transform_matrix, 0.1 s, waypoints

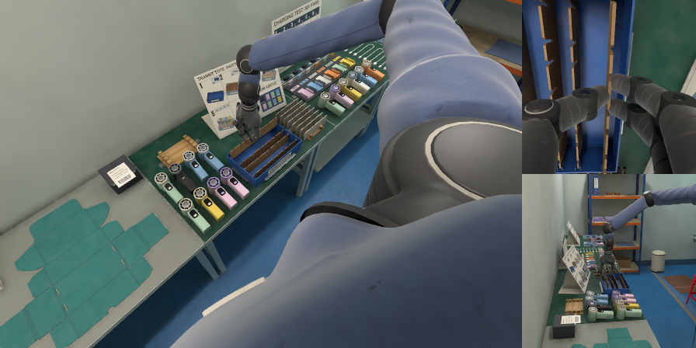R 705 -485 910, 6 0 -100, 99 8 6, 0, tips 0 -10 176, 15 9 178, -15 10 177. Base. Camera 111 -55 1721, 42 -35 -83, -64 -77 0
matrix: -0.084 0.995 0.056 0.705 0.996 0.084 0.002 -0.485 -0.003 0.056 -0.998 0.910; gripper: 0.000; thumb: 0.000 -0.010 0.176; index: 0.015 0.009 0.178; middle: -0.015 0.010 0.177
base: 0.000 0.000 0.000

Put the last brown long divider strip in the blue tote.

matrix: -0.084 0.995 0.056 0.705 0.996 0.084 0.002 -0.484 -0.003 0.056 -0.998 0.903; thumb: 0.000 0.010 0.165; index: 0.015 -0.009 0.169; middle: -0.015 -0.006 0.170
